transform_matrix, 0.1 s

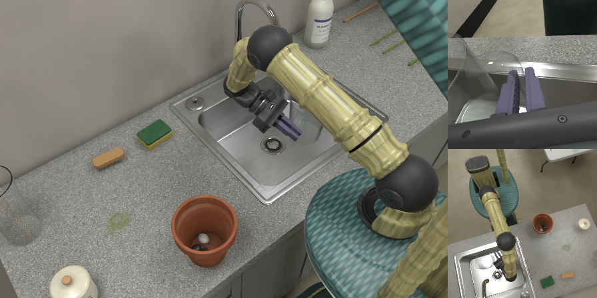R 415 -77 996, -84 -31 -44, -34 94 -2, 9. Camera -102 558 1911, 51 -37 -78, -61 -79 -2
matrix: -0.417 -0.342 -0.842 0.415 -0.136 0.939 -0.315 -0.077 0.899 -0.017 -0.438 0.996; gripper: 0.009

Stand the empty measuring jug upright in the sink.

matrix: -0.421 -0.349 -0.837 0.415 -0.136 0.937 -0.322 -0.080 0.897 -0.022 -0.442 0.940; gripper: 0.000
